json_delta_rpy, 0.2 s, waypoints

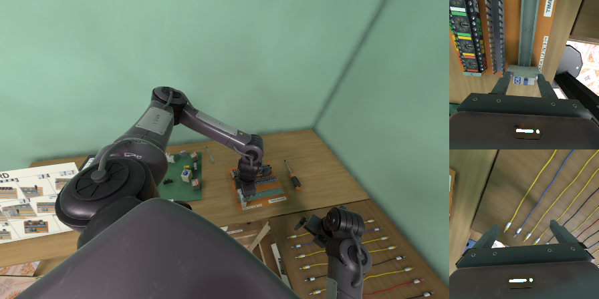R 432 -102 60, 0 0 -100, 0 -100 0, 110. L 395 202 75, 0 0 -100, -57 -82 0, 58. Base. Head 43 48. Camera 113 55 714, 49 46 -75, 68 -73 0

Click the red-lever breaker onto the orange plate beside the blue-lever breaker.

{"right": {"position": {"x": 0.1, "y": 0.2, "z": -0.1}, "rotation": {"roll": 0.0, "pitch": 0.1, "yaw": 0.0}}, "left": {"position": {"x": 0.0, "y": 9.4, "z": 24.6}, "rotation": {"roll": -0.1, "pitch": 0.0, "yaw": 1.8}}, "base": {"forward": 0.0, "left": -0.1, "turn_left": 0.0}}
